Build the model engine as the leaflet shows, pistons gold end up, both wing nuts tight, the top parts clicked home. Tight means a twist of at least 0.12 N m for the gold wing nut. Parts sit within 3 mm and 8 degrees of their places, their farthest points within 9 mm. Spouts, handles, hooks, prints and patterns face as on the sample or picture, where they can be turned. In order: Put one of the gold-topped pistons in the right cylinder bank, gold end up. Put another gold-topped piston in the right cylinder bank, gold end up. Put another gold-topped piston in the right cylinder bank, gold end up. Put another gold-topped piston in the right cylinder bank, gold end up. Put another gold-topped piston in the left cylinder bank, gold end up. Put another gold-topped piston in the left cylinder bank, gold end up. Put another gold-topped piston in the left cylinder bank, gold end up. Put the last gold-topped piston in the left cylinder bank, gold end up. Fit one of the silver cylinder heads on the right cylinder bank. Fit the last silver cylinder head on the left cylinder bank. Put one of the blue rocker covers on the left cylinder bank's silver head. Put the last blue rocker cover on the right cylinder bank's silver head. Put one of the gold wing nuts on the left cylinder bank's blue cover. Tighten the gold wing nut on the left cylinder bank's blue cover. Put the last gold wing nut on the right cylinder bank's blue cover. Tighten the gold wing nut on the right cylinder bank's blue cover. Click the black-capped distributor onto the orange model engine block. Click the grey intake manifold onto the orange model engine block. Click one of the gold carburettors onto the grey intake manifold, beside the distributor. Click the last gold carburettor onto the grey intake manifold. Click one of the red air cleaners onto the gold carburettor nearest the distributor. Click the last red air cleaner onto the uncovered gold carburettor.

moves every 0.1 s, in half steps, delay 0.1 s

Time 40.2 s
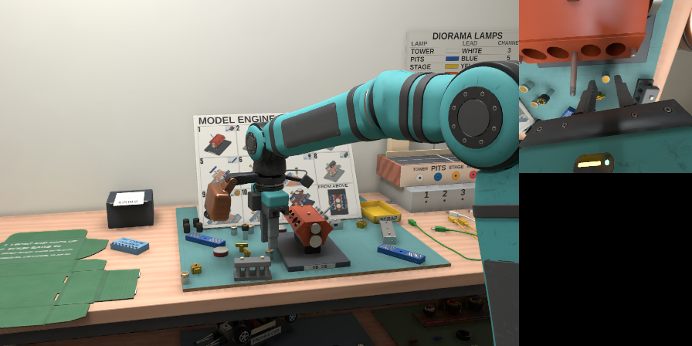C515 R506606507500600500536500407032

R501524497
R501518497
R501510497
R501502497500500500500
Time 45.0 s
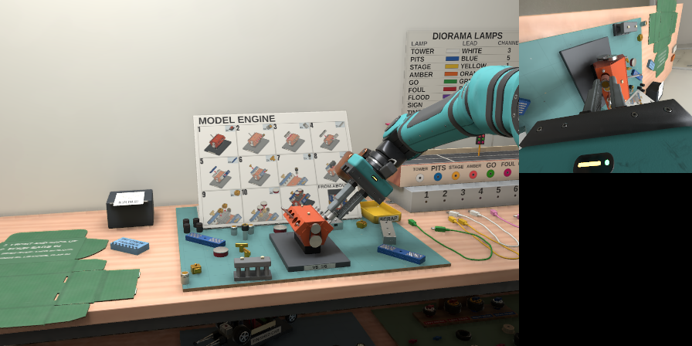C515 R542589511431571487430430487015

R492506496
R492506496
R492508496
R490508497
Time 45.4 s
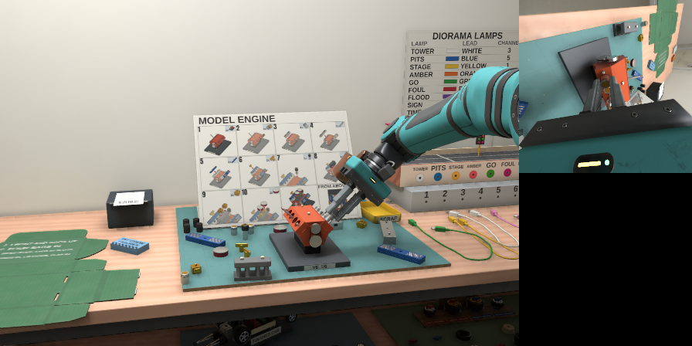C515 R541591511431571487430430487015

R490508497
R490506497
R494504496
R497502497
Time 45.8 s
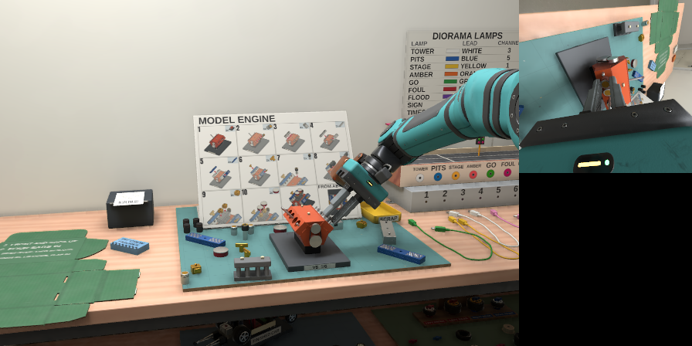C515 R539592510431571487430430487015

hold
hold
hold
R501498497502500499511
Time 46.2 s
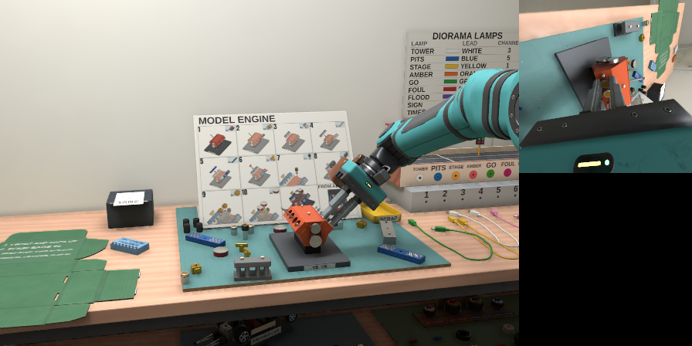C515 R538593510431571487430430487015

hold
hold
R501496497500500500500
hold
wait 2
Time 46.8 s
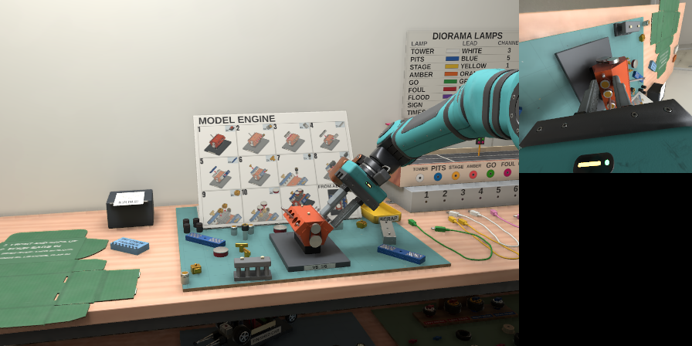C515 R538593510431571487430430487026

R508490499
R518482502
R536466511502500499500
R555454523504500494500
R575448546512498481500
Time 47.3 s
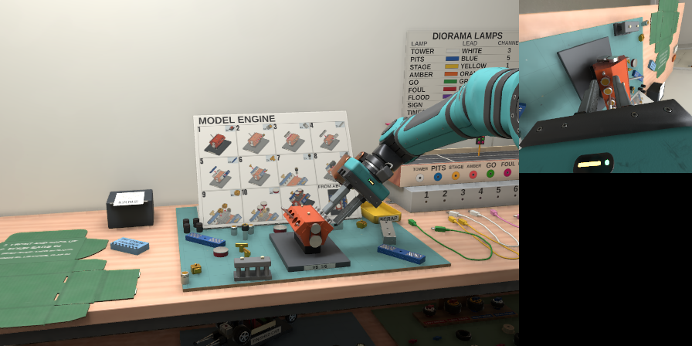C515 R541591511431571487430430486026

R593448567524498464508
R602454587532496451500
R606460599537494443523
R607464607537494436500
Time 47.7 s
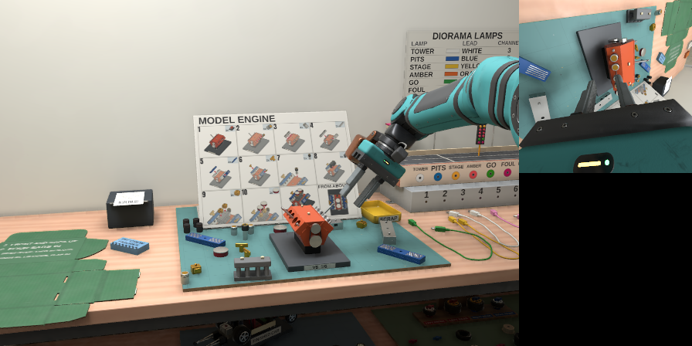C515 R554583520442582494421443479034

R606466609536492434514
R603468606533492438500
R596470598529492443506
R582474584523496456500
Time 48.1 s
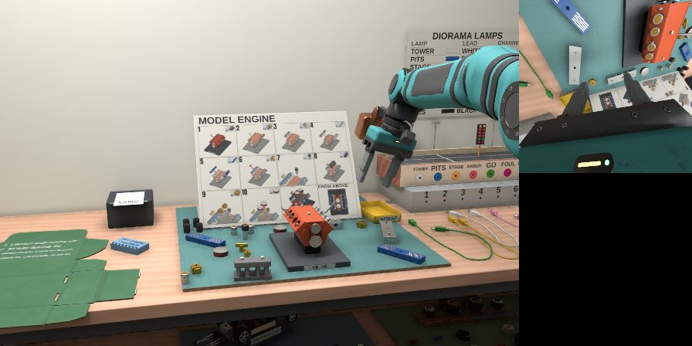C515 R570578537473596510408477468063

R569478569515496469500
R549484551
R535490532
R519494517
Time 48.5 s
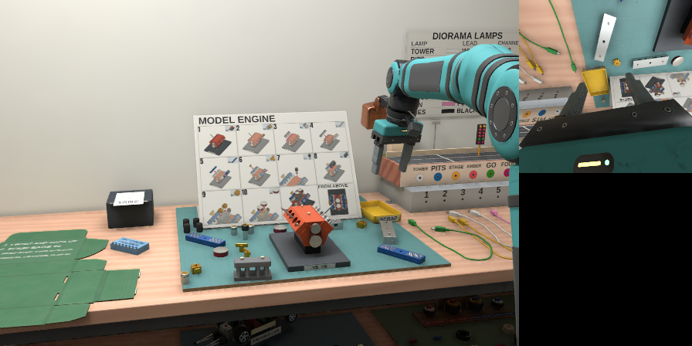C515 R582575550491598519407498464069

hold
R504496501
hold
hold
hold
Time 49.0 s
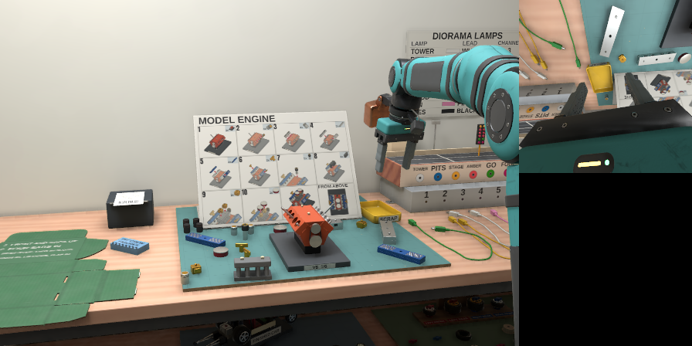C515 R584574552492598519407500464069

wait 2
R500500506
R498504518
R497514541501500504500
R497524565503498508500
R499534594503496520500
